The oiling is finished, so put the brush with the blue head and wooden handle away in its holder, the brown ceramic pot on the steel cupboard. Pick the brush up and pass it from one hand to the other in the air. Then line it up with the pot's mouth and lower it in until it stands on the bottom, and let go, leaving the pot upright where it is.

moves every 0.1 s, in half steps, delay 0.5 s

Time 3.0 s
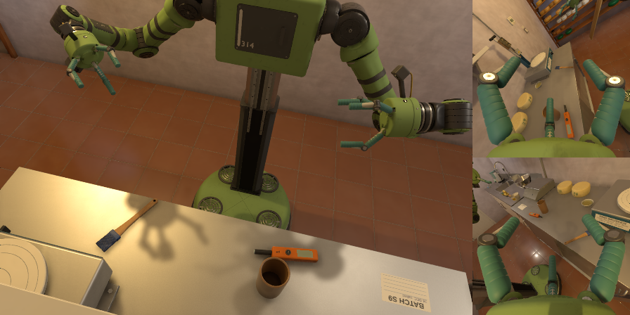C552 R423633415558525422426476437102e428660502 L562617376401512505507513599102e622660422

hold
R503508488503502505500
R506522471506506514500
R511542443512510526500
R516562417519514536500
R519576401523518546500
R521586394524520550494
R519590393523522552500
R518592395523522552482
R518596397525522552500e449464430
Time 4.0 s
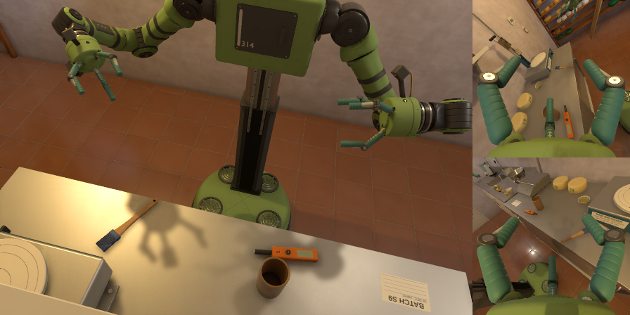C552 R424639409552534421426472439102e426659501 L562617376401512505507513599102e622660422

R517598401525522552486e459478408
R512602404525522554500e480500391
R509604407523522554487e507524377
R506606410523522554500
R507610415525522552486
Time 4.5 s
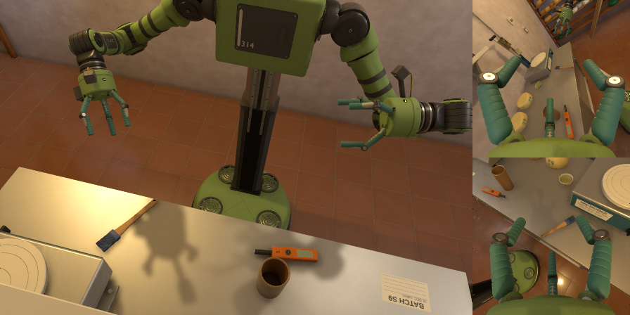C552 R428656388526560425430458442084e417652494 L562617376401512505507513599102e622660422

R505602427522520549500
R506590441519516543500
R506578454517514536500e523502423
R506572462514512531500e488460424
R500578469513510528500e466430420
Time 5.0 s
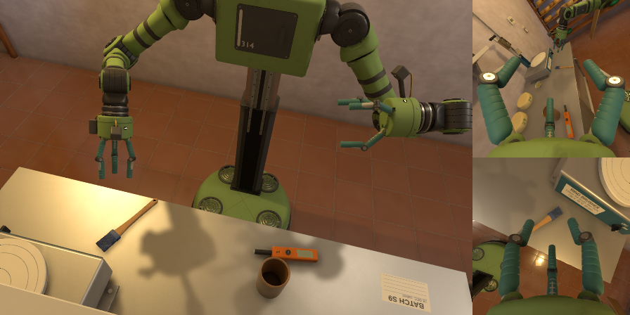C552 R430676370492575435439444444052e417656472 L561617376401512505507513599102e622660422

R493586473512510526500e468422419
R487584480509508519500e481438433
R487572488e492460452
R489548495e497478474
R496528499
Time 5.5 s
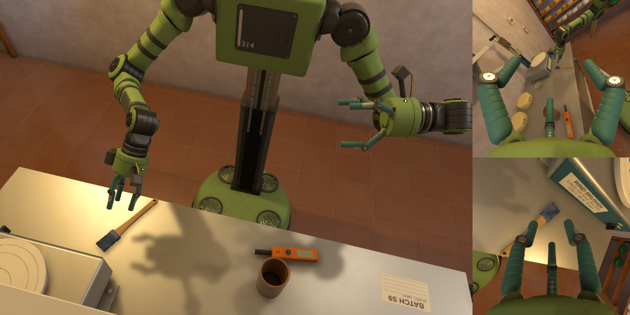C552 R432691361469577445448438442050e423658458 L562617376401512505507513599102e622660422

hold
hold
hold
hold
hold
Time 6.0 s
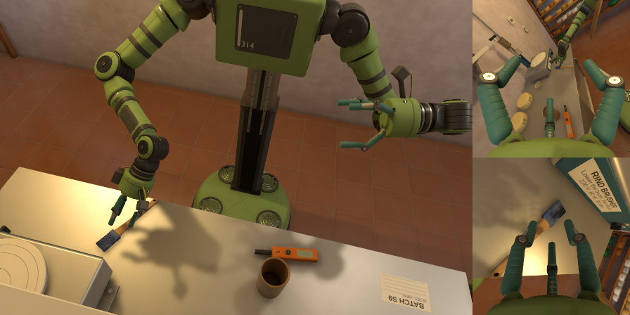C552 R430705358458576450452435441050e419647445 L562617376401512505507513599102e622660422

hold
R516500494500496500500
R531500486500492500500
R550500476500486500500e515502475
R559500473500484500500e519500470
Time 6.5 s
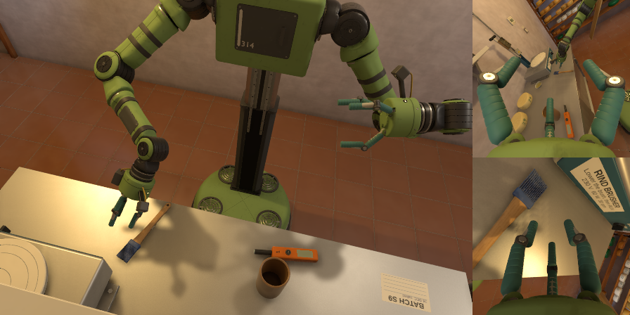C552 R430706358459576450452435441050e419647445 L562617376401512505507513599102e622660422

R559500473500484500500
R552500477500486500500
R535500485
hold
hold
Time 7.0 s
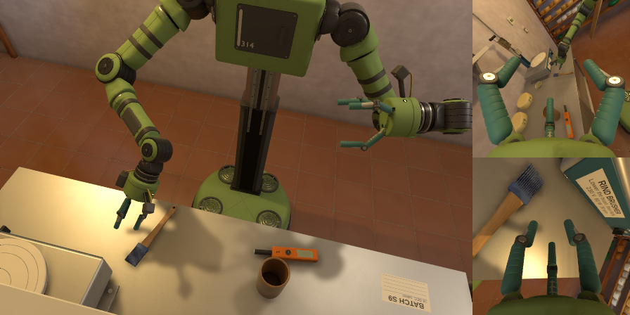C552 R434706355461576448454435439050e420648444 L561617376401512505507513599102e622660422

hold
hold
R512500495500496500500
R524500490500494500500
R533500486501492498500
